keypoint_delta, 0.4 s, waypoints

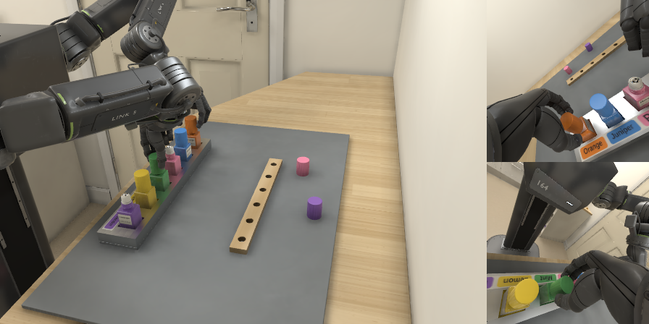R -181 402 706, 0 100 0, -54 0 84, 23, tips 12 19 105, 20 56 106, 5 54 105, -8 34 55, -18 32 50. L -136 403 878, -2 100 -1, -99 -2 15, 34, tips 13 -16 104, 20 -62 105, 5 -63 105, -8 -33 55, -18 -33 49. Base. Camera 499, -1 51 86, 100 3 0

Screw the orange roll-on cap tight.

R500501498474500512525500489t502520494i499488497m500492497r500500497l501501499 L499498498520501486491499521t500493500i500508500m500508500r500500499l500500501 B500500500
